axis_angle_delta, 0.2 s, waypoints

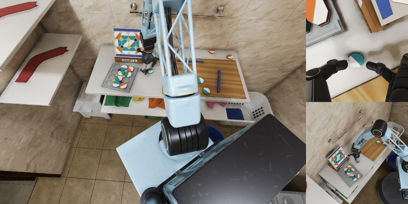R 631 -218 25, 1 -4 -100, 31 -95 4, 48, tips 0 -36 158, 30 125 157, 0 34 160, -30 124 157. Camera -6 168 854, 40 -26 -88, -55 -84 0

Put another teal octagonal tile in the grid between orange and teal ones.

position: -0.2 0.1 -1.2; gripper: 4.8; thumb: 0.0 0.0 0.0; index: 0.0 -0.1 0.0; middle: 0.0 0.0 0.0; ring: 0.0 0.0 0.0
